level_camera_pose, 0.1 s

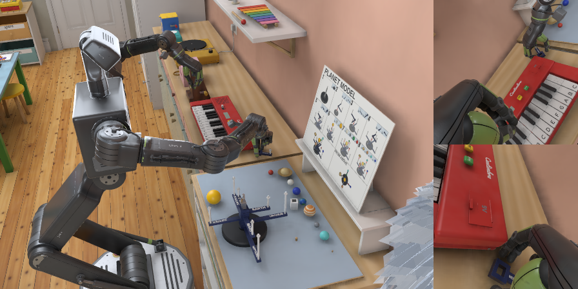R 122 1004 1489, 1 100 0, 31 0 95, 41, tips 15 19 124, 24 74 125, 6 74 125, -10 40 66, -21 39 59. L -141 787 1691, 0 100 0, -98 0 20, 0, tips 15 -43 124, 24 -51 125, 5 -51 125, -10 -41 61, -22 -40 55. Base. Camera 1802, -3 54 84, 100 5 0
R531751622501600500531500595041t500500500i500500500m500500500r500500500l500500500 L465697673500600500402500520000t500500500i500500500m500500500r500500500l500500500 B500500500

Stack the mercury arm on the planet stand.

R531752622501600500531499595041t500499500 Lt500497499i500502500m501502499l501500499
